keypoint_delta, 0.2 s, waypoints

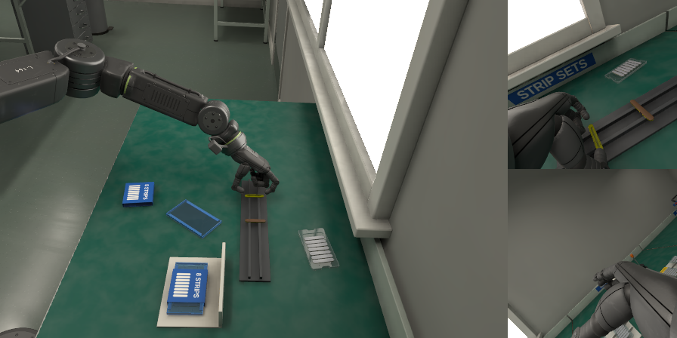R -419 308 12, 71 10 70, 71 -8 -70, 81, tips 13 -10 103, 18 89 104, 3 90 105, -11 90 102, -24 88 86. L 34 608 699, 0 95 -31, -100 0 -1, 30, tips 13 -10 91, 13 -68 91, 5 -36 62, -8 -34 54, -18 -33 49. Base. Camera 630, 3 61 79, 100 -5 0

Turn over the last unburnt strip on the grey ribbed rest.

R500500500500500499500500499 L500491482496509538505509538t500500500i500500500m500500499r500501501l500500500 B500500500
